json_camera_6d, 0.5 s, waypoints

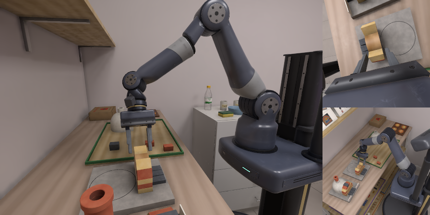R -67 131 498, 12 97 -22, -97 6 -23, 52. Base. Camera 335, -1 -98 -22
{"arm": {"position": [-0.067, 0.131, 0.498], "rotation": [0.210, -0.240, -0.948, -0.971, 0.064, -0.231], "gripper": 0.052}, "base": [0.000, 0.000, 0.000]}

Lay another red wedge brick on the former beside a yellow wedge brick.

{"arm": {"position": [-0.060, 0.074, 0.514], "rotation": [0.199, -0.196, -0.960, -0.975, 0.062, -0.214], "gripper": 0.052}, "base": [0.000, 0.000, 0.000]}
